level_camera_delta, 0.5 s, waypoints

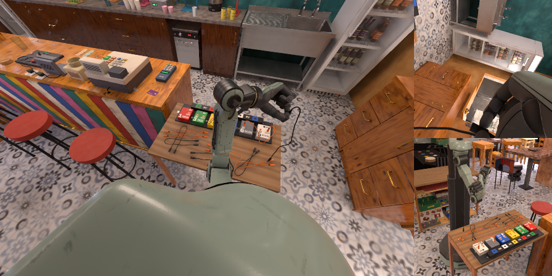R 297 363 343, 84 38 -38, 41 -1 91, 0, tips 23 42 129, 25 66 131, 8 54 78, -13 51 70. Base. Head 38 57. Camera 817, 0 83 55, 100 0 0

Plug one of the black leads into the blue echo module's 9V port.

R322529585500464499501t501504499i501495497m500500500r500500500 B500500500 E499500
